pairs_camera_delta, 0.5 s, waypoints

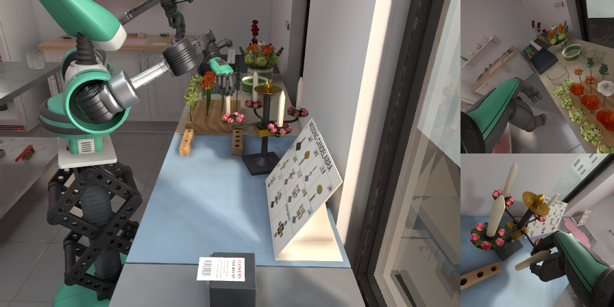R -13 -242 1444, 4 90 43, 61 32 -72, 11, tips 15 33 124, 25 60 126, 6 58 124, -10 43 56, -22 42 51. L -238 -567 1737, 6 85 52, -12 52 -85, 33, tips 15 -23 124, 24 -71 126, 6 -71 125, -10 -40 66, -21 -39 60. Base. Camera 743, 1 -89 -46

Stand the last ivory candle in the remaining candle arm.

R: position x=+15 y=-37 z=-111 rotation rx=+0.1 ry=-5.1 rz=-2.7 grip=-11 thumb thumb_x=+2 thumb_y=+18 thumb_z=-6 index index_x=-3 index_y=-11 index_z=-4 middle middle_x=+0 middle_y=-6 middle_z=-3 ring ring_x=+0 ring_y=-1 ring_z=+0 little little_x=+0 little_y=+0 little_z=+0 | L: position x=+0 y=+0 z=+0 grip=-1 thumb thumb_x=+0 thumb_y=+0 thumb_z=+0 index index_x=+0 index_y=+0 index_z=+0 middle middle_x=+0 middle_y=+0 middle_z=+0 ring ring_x=+0 ring_y=+0 ring_z=-1 little little_x=+0 little_y=+0 little_z=+0 | base forward=+0 left=+0 turn_left=+0.0
